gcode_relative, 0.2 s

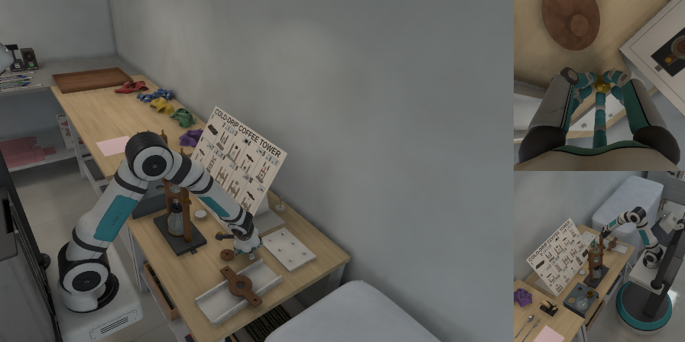R 617 13 36, 37 26 -89, 93 -6 36, 30, tips 0 -20 147, 20 -6 149, 17 23 147, -10 17 148, -20 -6 147. Base. Camera 35 -762 1012, 51 67 -54, 82 -57 6

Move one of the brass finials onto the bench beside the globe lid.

G91 G1 X-3.4 Y0.5 Z-8.1 A0.0 B0.0 C0.0 S14.3
